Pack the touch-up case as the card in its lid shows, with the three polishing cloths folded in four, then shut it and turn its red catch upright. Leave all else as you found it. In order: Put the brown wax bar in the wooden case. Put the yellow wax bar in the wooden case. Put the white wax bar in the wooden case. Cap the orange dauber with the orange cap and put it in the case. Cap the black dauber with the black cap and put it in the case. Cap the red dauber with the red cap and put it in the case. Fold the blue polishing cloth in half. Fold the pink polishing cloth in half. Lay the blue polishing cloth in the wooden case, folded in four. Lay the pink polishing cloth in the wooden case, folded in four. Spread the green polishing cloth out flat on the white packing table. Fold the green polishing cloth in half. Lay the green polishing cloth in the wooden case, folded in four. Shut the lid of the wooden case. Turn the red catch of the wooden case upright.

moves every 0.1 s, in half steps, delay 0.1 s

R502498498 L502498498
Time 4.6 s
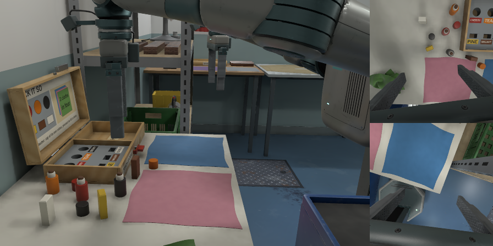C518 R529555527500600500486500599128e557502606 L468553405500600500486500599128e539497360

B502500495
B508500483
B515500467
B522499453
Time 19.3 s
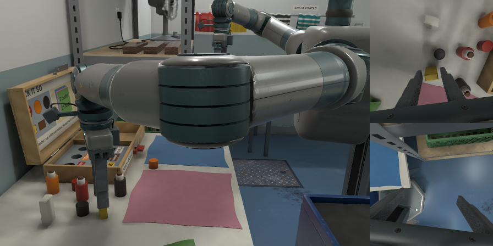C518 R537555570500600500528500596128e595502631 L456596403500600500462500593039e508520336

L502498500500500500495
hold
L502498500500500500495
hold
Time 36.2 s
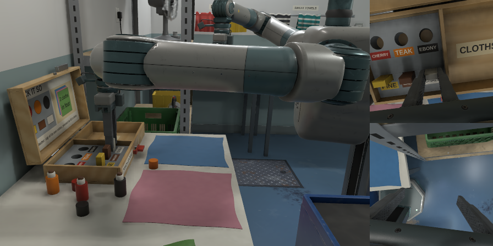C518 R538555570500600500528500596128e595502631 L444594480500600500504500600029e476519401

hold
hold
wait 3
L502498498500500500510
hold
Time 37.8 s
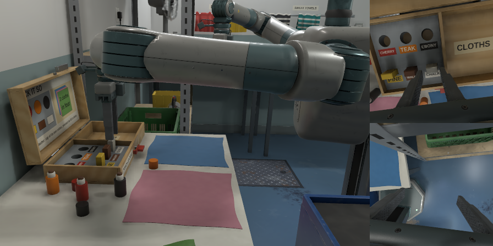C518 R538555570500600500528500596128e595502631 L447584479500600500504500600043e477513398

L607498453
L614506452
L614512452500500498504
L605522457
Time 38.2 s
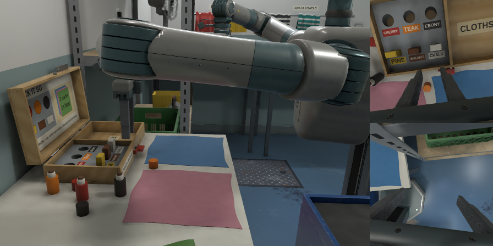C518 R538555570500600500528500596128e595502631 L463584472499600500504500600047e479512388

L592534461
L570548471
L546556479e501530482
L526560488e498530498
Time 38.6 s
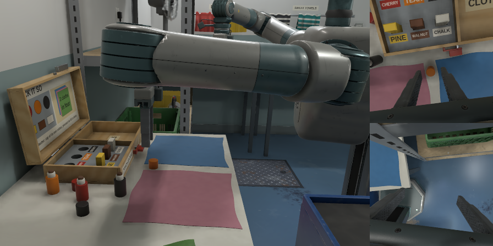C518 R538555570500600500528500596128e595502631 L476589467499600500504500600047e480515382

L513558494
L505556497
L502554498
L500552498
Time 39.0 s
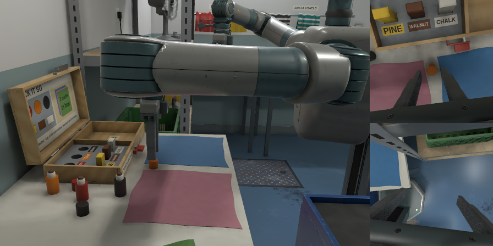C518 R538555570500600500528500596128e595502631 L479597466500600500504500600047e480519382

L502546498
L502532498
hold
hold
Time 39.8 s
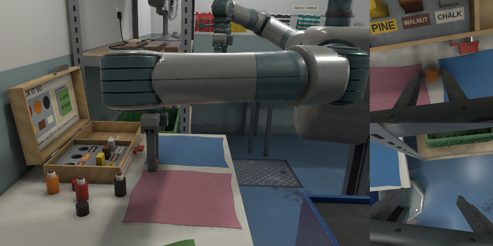C518 R538555570500600500528500596128e595502631 L479606466500600500504500600046e480524383

L502494500502498502492
hold
L502498498500500502492
hold
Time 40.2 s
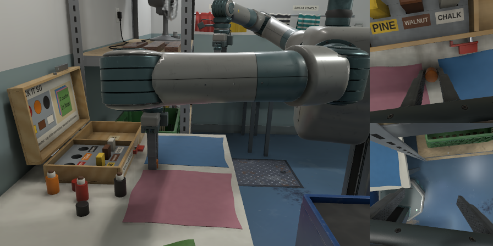C518 R538555570500600500528500596128e595502631 L479605467499600501503499600027e480523382

L500498498500500500492
hold
hold
L502480500
L502462500
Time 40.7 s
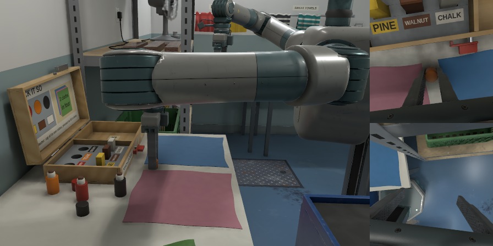C518 R537555570500600500528500596128e595502631 L479605467499600501503500600028e480523382

L502438500
L500422498e504454503
L500412498e504446499
L499410496
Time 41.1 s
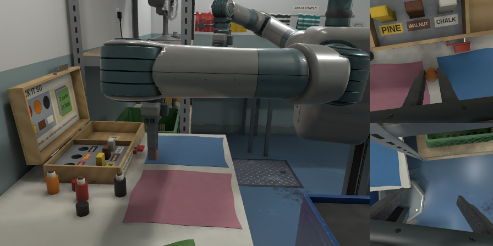C518 R538555570500600500528500596128e595502631 L478596467499600501503499600028e480519382

L486414487
L466424476
L440446461
L420468448
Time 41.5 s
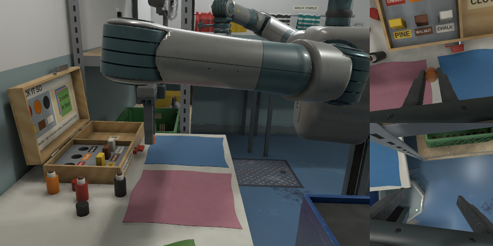C518 R538555570500600500528500596128e595502631 L474582464499600501503499600028e482511379

L407486440
L399494434498500500500
L398498432
L398498434e508506479
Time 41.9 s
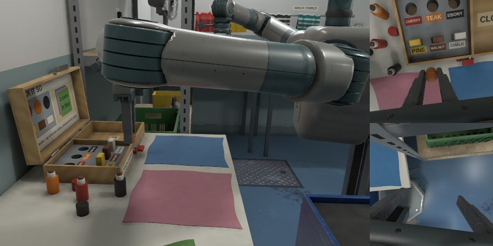C518 R537555570500600500528500596128e595502631 L461581456500600500503500600028e483512374

L398500434e507504481
L398500432e504506488
L398498432e504506490
L398498434e500510498
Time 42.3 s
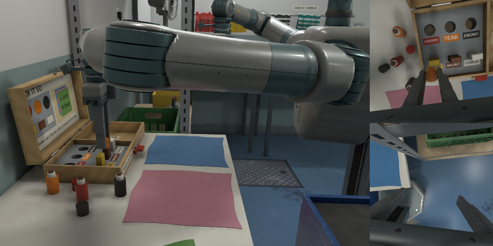C518 R538555570500600500528500596128e595502631 L443581445501600500503500600028e485513370

L398498434e497506506
L399498434
L401500437
L407504440500500502500
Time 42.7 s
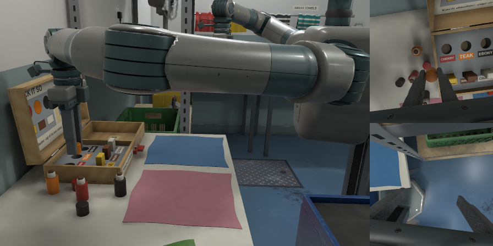C518 R537555570500600500528500596128e595502631 L428581435501600500503500600028e484514371

L429518454
L452530470
L476538484
L491538492
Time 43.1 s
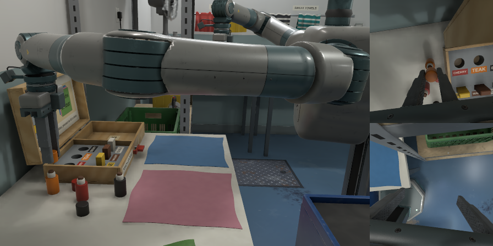C518 R537555570500600500528500596128e595502631 L418585429501600500503500600028e483516373

L498526498
hold
hold
hold
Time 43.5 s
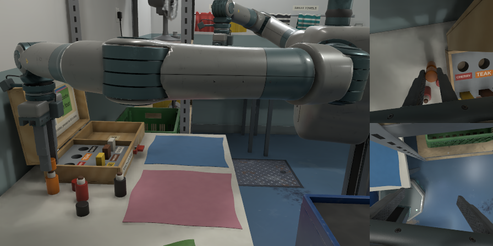C518 R537555570500600500528500596128e595502631 L418588428500600500503500600028e483518373

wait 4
L502498500
hold
hold
L502500500
L502504500
L502506498
L502508498
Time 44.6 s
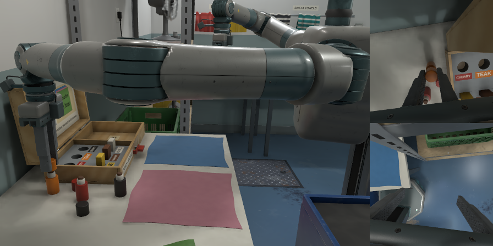C518 R537555570500600500528500596128e595502631 L418589429500600500503500600028e483519374

L502508498
L502510498
L502510498
L502510498
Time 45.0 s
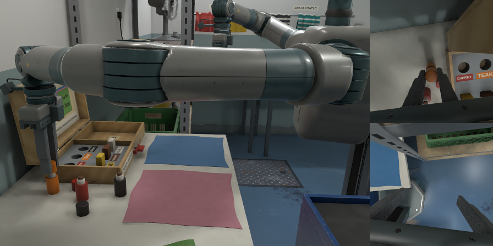C518 R537555570500600500528500596128e595502631 L418591429500600500503500600028e483519373

L504510501
L504510501
L502510500
L502510498
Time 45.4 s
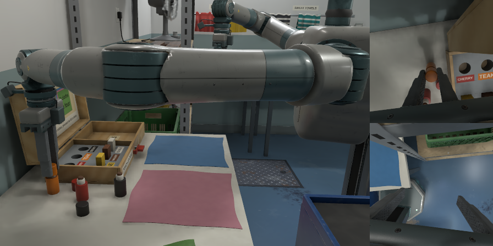C518 R537555570500600500528500596128e595502631 L418592429500600500503500600028e483520373

L502510498e497498508
L502508498e497498508
L502510498
L502514498
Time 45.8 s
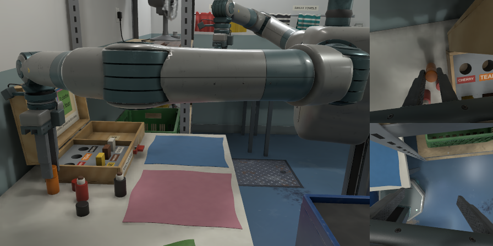C518 R538555570500600500528500596128e595502631 L418593429500600500503500600028e483520373

L502516498
L502520498
L502520498
hold
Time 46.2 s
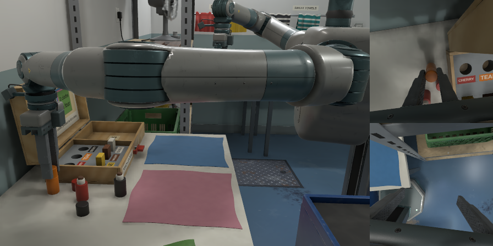C518 R538554570500600500528500596128e595503631 L418594429500600500503500600028e483520374

hold
L502508498
L500498498
L500486498
L500472498
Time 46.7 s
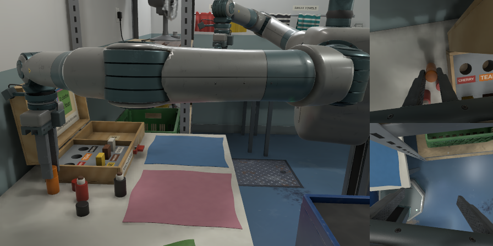C518 R538555570500600500528500596128e595503631 L418594429500600500503500600028e483520374

L502452498
L504436499
L504428499
L504428501
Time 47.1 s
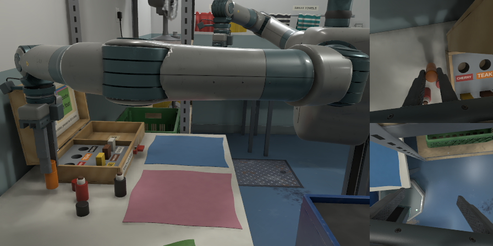C518 R537555570500600500528500596128e595503631 L417588429500600500503500600028e483518373

L503434519
L505444541
L509462568e482476556
L510478587
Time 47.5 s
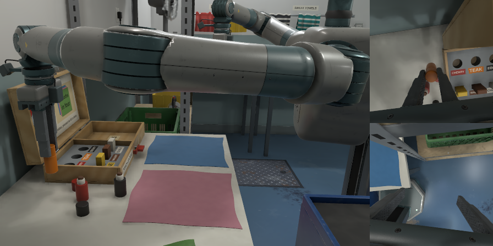C518 R537554570500600500528500596128e595503631 L418579431500600500503500600028e483514375

L510490595
L512496599
L511498601
L513498602
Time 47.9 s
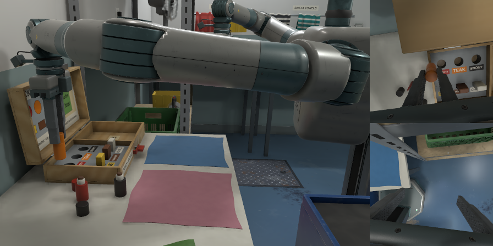C518 R537555570500600500528500596128e595502631 L419576446500600500504500600028e479511388

L514502600e481502586
L513508593e484502584
L508520570
L507532546
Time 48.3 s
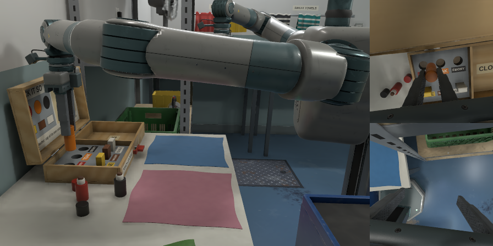C518 R537555570500600500528500596128e595502631 L421577462501600500503500600028e477512399

L505538521
L503538507
L502528500
hold
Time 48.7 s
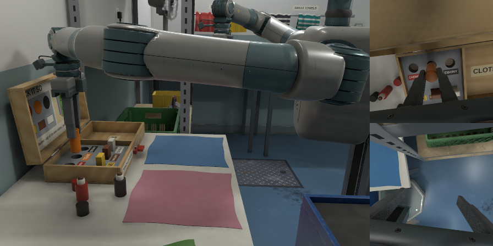C518 R537555570500600500528500596128e595502631 L421583466500600500504500600028e476515401

hold
L502500498
hold
hold
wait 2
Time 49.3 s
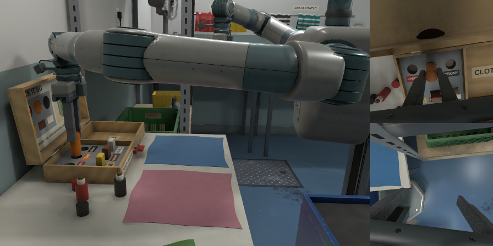C518 R538555570500600500528500596128e595502631 L421584466500600500503500600028e476515401

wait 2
L503502496
L503506496
L503510496
L503512496
L502514498
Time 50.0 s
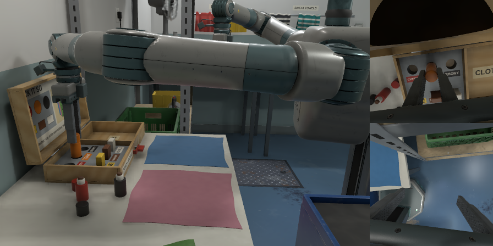C518 R538555570500600500528500596128e595502631 L421585466500600500503500600028e476516401

L502514498
L502514498
L502514498
L502514498
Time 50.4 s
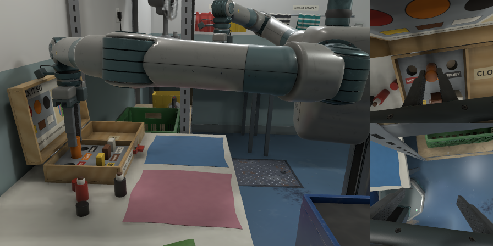C518 R537555570500600500528500596128e595502631 L421588466500600500503500600028e476518400

L502514498
L502512498
L502512498
L502514498
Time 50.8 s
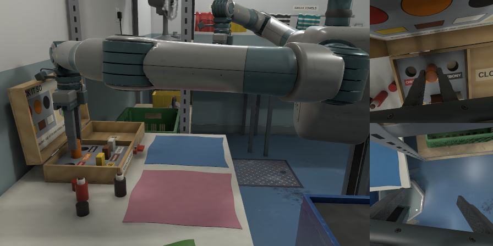C518 R537555570500600500528500596128e595502631 L421590466500600500503500600028e476519400

L502514498
L502512498
hold
L502498498
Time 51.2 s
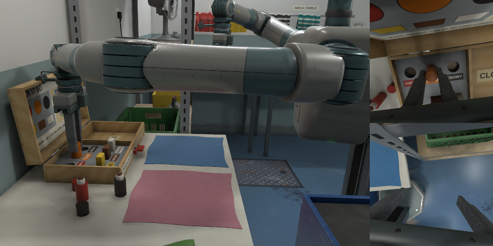C518 R538555570500600500528500596128e595502631 L421592466500600500503500600028e476520400

hold
hold
hold
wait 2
L500498498500500498512
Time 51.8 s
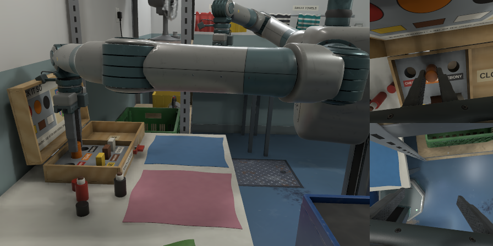C518 R537555570500600500528500596128e595502631 L421592466500600500503500600028e476520400

hold
hold
hold
hold
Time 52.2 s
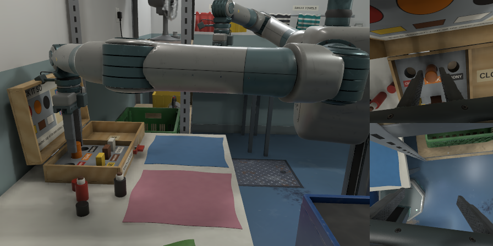C518 R538555570500600500528500596128e595502631 L421592466501600500503500600040e476520401

hold
L502482498
L502464498
L503442496
L506432491
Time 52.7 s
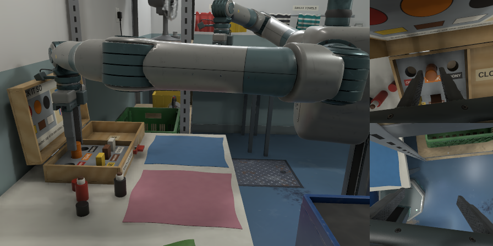C518 R537555570500600500528500596128e595502631 L421588466501600500503500600040e476518401

L514438468
L522452443
L532472416e516482416
L538488397500502500500
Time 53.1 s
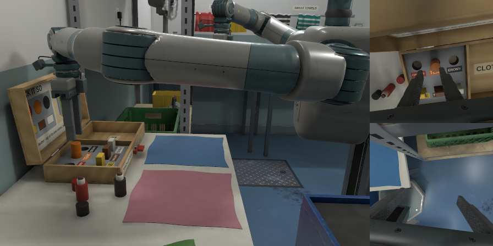C518 R538555570500600500528500596128e595502631 L423580461501600500503500600040e477515397

L543498390
L544504386500500500503
L544506386500500500500
L544506386
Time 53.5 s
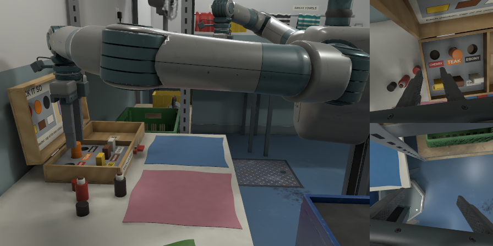C518 R538555570500600500528500596128e595502631 L430580442500600500504500600043e483514375

L546506386
L546506386
L546504386e553506403
L543506388e556502408
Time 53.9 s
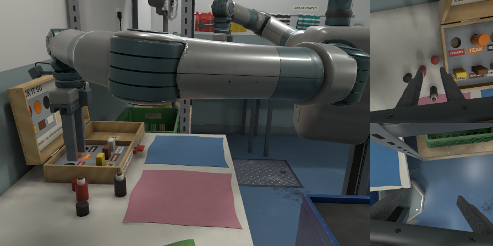C518 R537555570500600500528500596128e595502631 L436581427500600500504500600043e488515362

L541512391
L539520401
L531534422
L523546447
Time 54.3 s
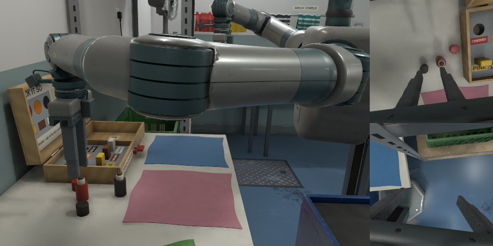C518 R538555570500600500528500596128e595502631 L442584409500600500504500600043e499517346

L513554470
L506556487
L503554494
L502552498500500502500
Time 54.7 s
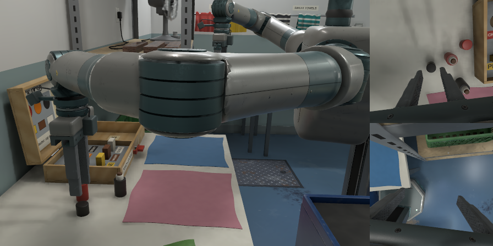C518 R537555570500600500528500596128e595502631 L444593406500600500504500600043e501521343

L502552498
L502552500
L502550500
L502544500
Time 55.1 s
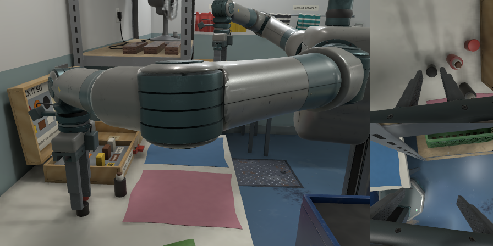C518 R537555570500600500528500596128e595502631 L444600406500600500504500600043e501523343

L502532500
hold
hold
hold
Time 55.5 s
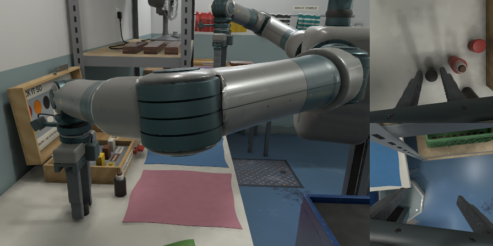C518 R537555570500600500528500596128e595502631 L444605406500600500504500600043e501526343

hold
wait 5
L504496503500500500492
hold
L504496503500500498492
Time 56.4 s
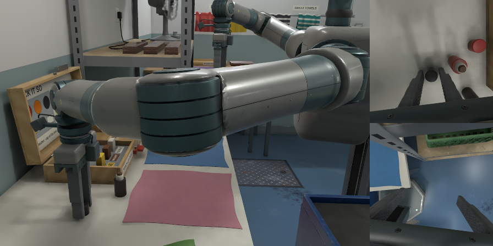C518 R537555570500600500528500596128e595502631 L444605406500600500504500600035e501526343

hold
L502498500500500500492
hold
hold
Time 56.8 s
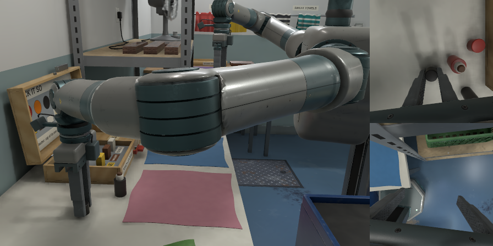C518 R537555570500600500528500596128e595502631 L444605406500600500504500600028e501526344

hold
Re496502499 L500480498500498500492e497486504
L500460498
L500436498
